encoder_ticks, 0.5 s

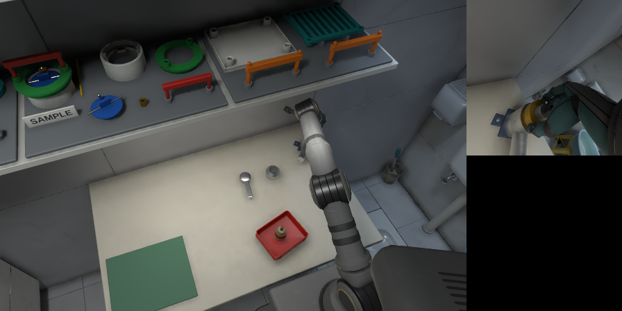R joints -6 52 -31 59 -7 53 62, 628 -183 109, 0 2 -100, 37 -93 -1, 39, tips 15 12 105, 19 63 105, 3 62 105. Torso joints 507. Base. Camera -10 374 1053, 54 -21 -81, -34 -94 1
1980,2637,1693,2716,1963,2654,2754,39,15,12,105,19,63,105,3,62,105,507,0,0,2048

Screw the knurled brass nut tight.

2022,2804,1653,2413,1993,2941,2962,24,16,42,97,17,42,99,4,52,102,507,0,0,2048
